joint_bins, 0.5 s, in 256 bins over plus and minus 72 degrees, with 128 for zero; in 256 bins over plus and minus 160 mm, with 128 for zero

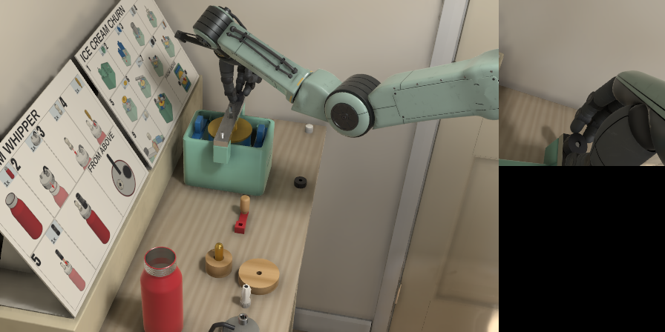R joints 10 53 54 -40 -102 79, 750 -256 193, 0 -3 -100, -17 -99 3, 24, tips 18 33 148, 31 77 150, 8 75 149, -13 51 69. Torso joints 717. Camera 184 1074 1068, 29 -74 -60, -92 -40 4

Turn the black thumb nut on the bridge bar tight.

129 123 137 129 131 118 68 129 126 128 128 129 128 128 131 128 128 128 128 128
